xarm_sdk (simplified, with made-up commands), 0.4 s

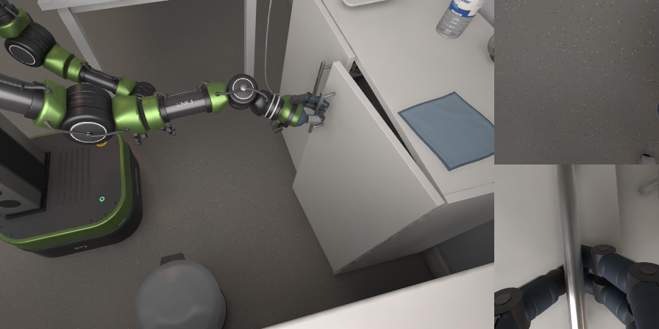R 900 -229 682, 91 17 -37, -18 98 0, 0, tips 0 1 142, 12 1 145, -12 1 144. L 384 71 304, 22 0 -97, -97 0 -22, 126, tips 0 75 145, 12 -74 147, -12 -74 147. Camera 571 -688 1304, 12 47 -87, 97 -24 1
right.set_servo_cartesian([900.0, -229.1, 682.1, 179.7, 68.5, -169.8])
right.set_gripper_position(0)
right.move_thumb(0.0, 0.5, 141.8)
right.move_index(11.5, 1.4, 144.6)
right.move_middle(-11.5, 1.3, 144.3)
left.set_servo_cartesian([383.9, 70.7, 304.1, -167.1, 0.0, -90.0])
left.set_gripper_position(850)
left.move_thumb(0.0, 75.2, 145.4)
left.move_index(11.5, -74.1, 146.5)
left.move_middle(-11.5, -74.1, 146.5)

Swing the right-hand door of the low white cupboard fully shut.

right.set_servo_cartesian([937.4, -224.1, 681.9, 179.7, 67.9, -170.6])
right.move_thumb(0.0, 19.0, 129.7)
right.move_index(11.5, -14.1, 135.9)
right.move_middle(-11.5, -13.3, 136.1)
left.set_servo_cartesian([383.7, 70.8, 304.3, -167.1, 0.0, -90.0])
